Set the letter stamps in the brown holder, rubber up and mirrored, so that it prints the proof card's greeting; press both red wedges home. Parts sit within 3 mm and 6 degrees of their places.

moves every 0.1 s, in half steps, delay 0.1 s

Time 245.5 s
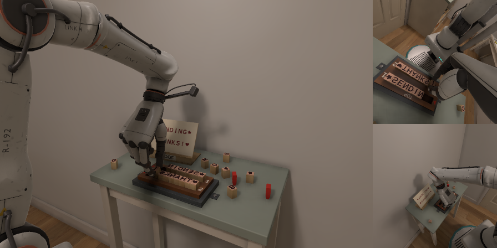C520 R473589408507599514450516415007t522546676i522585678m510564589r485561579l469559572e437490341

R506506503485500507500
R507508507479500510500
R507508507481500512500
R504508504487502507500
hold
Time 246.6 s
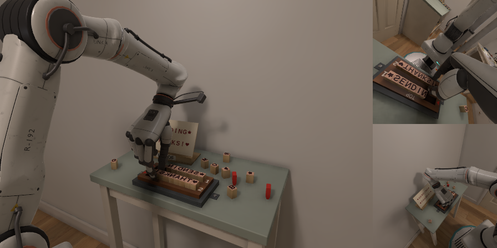C520 R474592409499600500449499414007t522546677i522585678m510564589r485561579l469559572e443496353

R500498497t500499500i500502500
Rt500498500
R500494497t500497500i499503500
R500484497t500495500i499506500m500499506r500498505l501498504
R501472499t500499500i499502500
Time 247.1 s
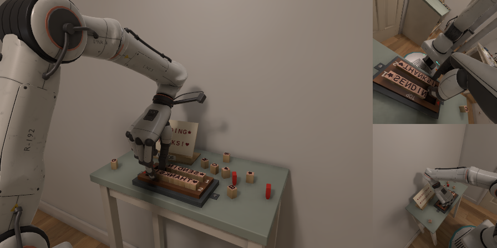C520 R474591409499600500449499414012t522543677i522588678m510564589r485561579l469559572e443496353

R504462498t500495500i500506500m499498511r500497509l501497508
R514456500501506501500t500495500i500505500m499500506r500499506l500499505
R542470502502518504500m499501506r500500505l500500504
R574490506504530507500m500500503r500500503l501500502
R601502510506540508500m500500503r500500503l501500502
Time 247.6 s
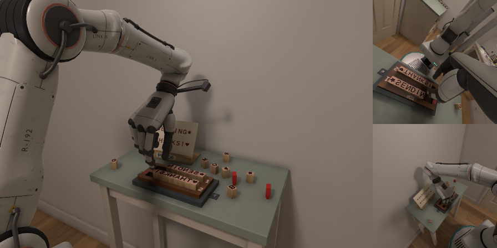C520 R478582410498600501444500417022t521536677i522596679m509562600r485558589l469556581e445495352

R615502510509548508500m500500503l501500502
R621500509513550507500m500500503r500499502l501500502
R621500509514550505500
R615502510513548504500r500499501l501499501
R605506508513544501500m500500501
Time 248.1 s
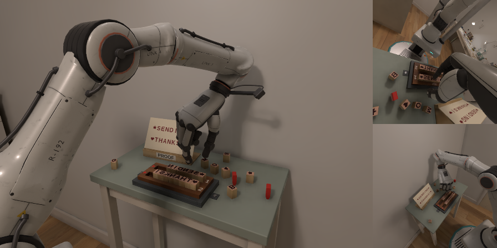C520 R508582415492599511414499448022t521536677i522597679m509562605r486557593l470556584e466507357

R578518505510534498500
R551530501507522498500
R523528502506510497500
R508520500
R501508499
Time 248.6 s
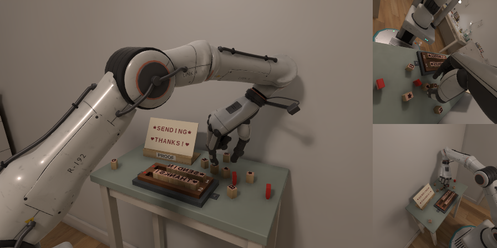C520 R526588417494598519404499473022t521536677i522597679m509561605r486557594l470555584e479515357

R500502497501500499500
hold
hold
hold
R499500501t500502500i500498500
R500504503500498500500
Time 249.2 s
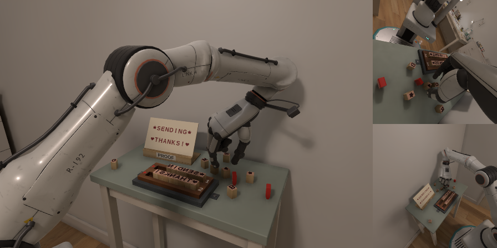C520 R527589417495598520404500473022t521536677i522597679m509561605r486557594l470555584e478515357

R502508504i500497500
R501510501t500501500
R499508499t500501500
R499508499
R499508499
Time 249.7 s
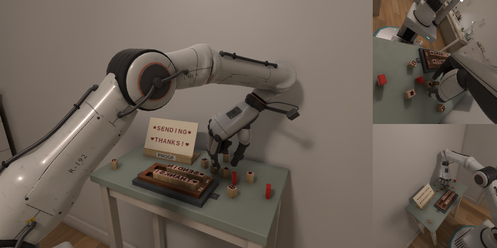C520 R527591418494598520404500473019t522538677i522594679m509562605r486557594l470555584e479516358

R500510497
R500508497t500504500i500494500
R500508497t500510500i501489500
R499508499t500512500i500492500
R499508499t500505500i500493500
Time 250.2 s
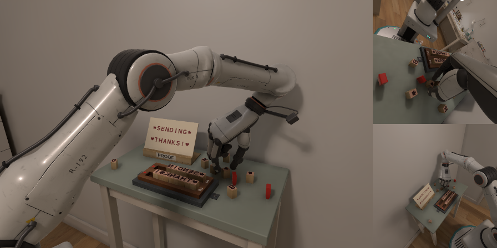C520 R527594418494598520404500472011t522543677i522588679m509562605r486557594l470555584e479517358

R499508499t500501499i500495498
Rt500502498i501492497m500500497r500501497l500501498
Ri501495498m500499495r500500496l501501497
Rm500500495r500500496l501500496
Ri500497499m500500496r500501496l500501497
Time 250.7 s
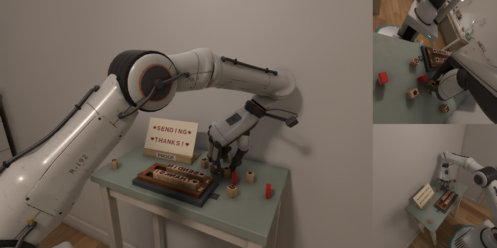C520 R527596418494598520404500473008t521544677i522583678m509562603r486557591l470556582e480517358

R499494499t501508499i501495499m500501496l500501497
R499486499t501511497i501491497m500500496r500501496l500501497
R494470497501498499500t501512497i501489497m500500496r500501496l501501497
R482448496501490499500t501512497i502488497m500500496r500501496l501501497
R462430494501480496500m500500496r500501496l500501497
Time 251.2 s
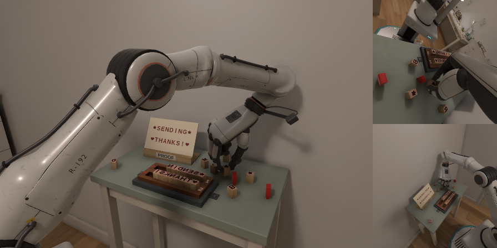C520 R526592418495598520404501471006t521546676i522584678m509562596r486559585l470558576e478515357

R430424492503466491500m500500496r500501496l500501497
R403434489503452489500m500501496
R388454488504444487500r499502498l500501498
R381476486504440490500
R382492485505444491500
